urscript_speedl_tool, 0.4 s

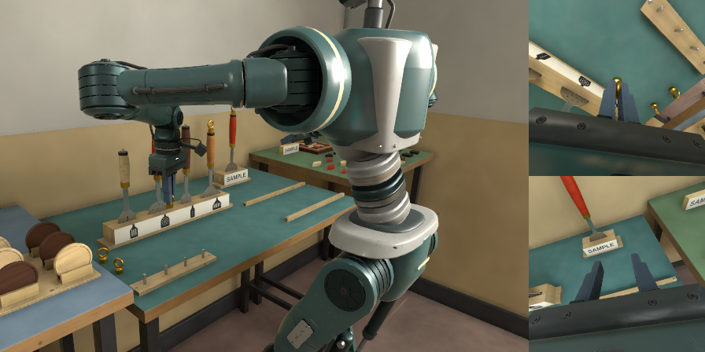R 102 294 1394, -60 50 63, 73 0 69, 42. L -231 366 959, -1 100 1, -29 0 -96, 6. Base. Camera 502, 1 30 95, 100 -4 0

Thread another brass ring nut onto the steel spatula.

speedl(in_tool([0.000, 0.000, 0.000, 0.00, 0.00, 0.00]), a=5) # right
rq_move(157) # right
speedl(in_tool([-0.029, -0.116, -0.205, -0.01, 0.01, -1.15]), a=5) # left
rq_move(255) # left
set_base([0.000, 0.000, 0.000])
